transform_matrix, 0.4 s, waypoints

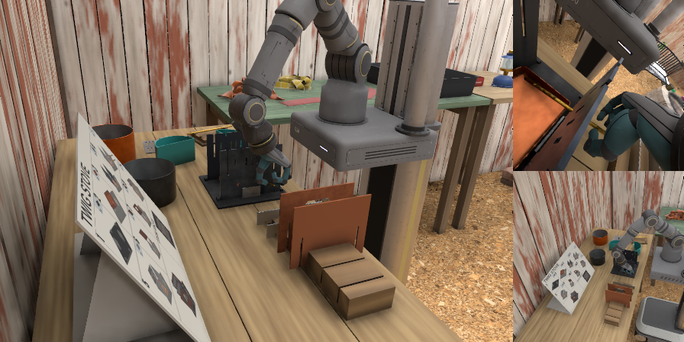R 342 156 46, 18 -9 -98, -98 7 -18, 9, tips 14 24 91, 15 55 92, 5 36 62. Base. Camera 717 997 497, -34 -85 -41, -93 36 3
matrix: -0.088 -0.980 0.178 0.342 -0.994 0.074 -0.087 0.156 0.072 -0.184 -0.980 0.046; gripper: 0.009; thumb: 0.014 0.024 0.091; index: 0.015 0.055 0.092; middle: 0.005 0.036 0.062
base: 0.000 0.000 0.000

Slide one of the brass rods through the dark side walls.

matrix: -0.090 -0.978 0.189 0.344 -0.992 0.105 0.070 0.179 -0.088 -0.181 -0.980 0.054; gripper: 0.010; thumb: 0.015 0.024 0.091
base: 0.000 0.000 0.001
